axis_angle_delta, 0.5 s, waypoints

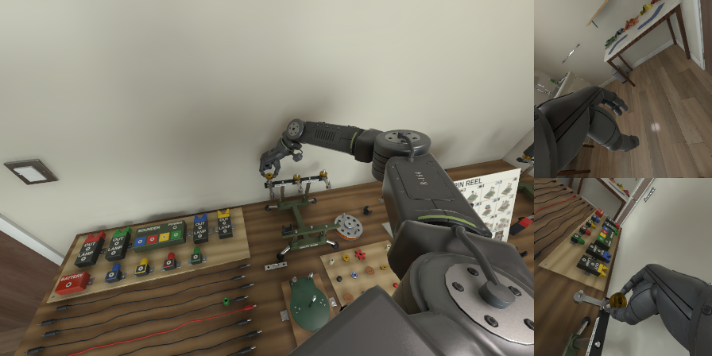R 594 -326 1044, -3 1 -100, 56 83 0, 13, tips 12 22 104, 12 56 105, 6 37 53, -8 36 47, -18 35 43. L 469 685 1109, -1 0 -100, 8 -100 0, 44, tips 12 -11 105, 20 -67 105, 6 -68 105, -8 -34 55, -18 -33 50. Base. Head -30 43. Camera 126 -41 1544, 63 -37 -68, -51 -86 0

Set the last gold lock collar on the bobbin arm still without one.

right position: 0.0 0.0 -1.4; gripper: 0.0; thumb: 0.1 1.4 -0.4; index: 0.2 -1.2 -0.3; middle: 0.0 0.0 0.1; ring: 0.0 -0.1 0.0; little: 0.0 0.0 0.0
left position: 0.0 0.0 0.0; rotation: 0.51 -0.86 0.05 0.1; gripper: 4.4; thumb: 0.0 0.0 0.0; index: 0.0 0.0 0.0; middle: 0.0 0.0 0.0; ring: 0.0 0.0 0.0; little: 0.0 0.0 0.0
base: 0.0 0.0 0.0
head: 0.1 0.0
